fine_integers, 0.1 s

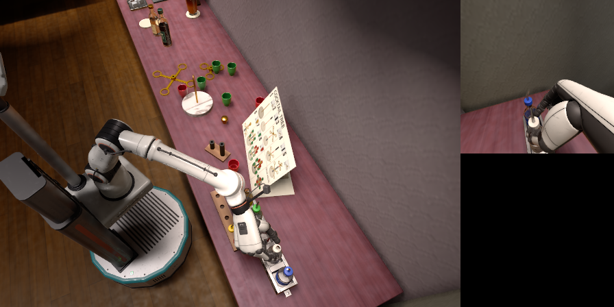R 248 -776 183, 33 -55 -76, -86 -52 0, 18, tips 23 39 176, 22 91 178, 9 64 89, -14 61 80, -31 60 72. Base. Camera -49 -840 1235, 40 35 -85, 65 -76 -1
24806,-77574,18322,23278,-13134,8509,1755,2254,3887,17622,2205,9110,17791,896,6435,8934,-1438,6076,7962,-3138,5968,7244,0,0,0

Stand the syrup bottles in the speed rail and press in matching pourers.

24808,-77576,18264,23280,-13141,8507,1890,2268,3858,17626,2155,9349,17791,896,6335,9534,-1438,5926,8362,-3088,5768,7694,-7,-19,-1
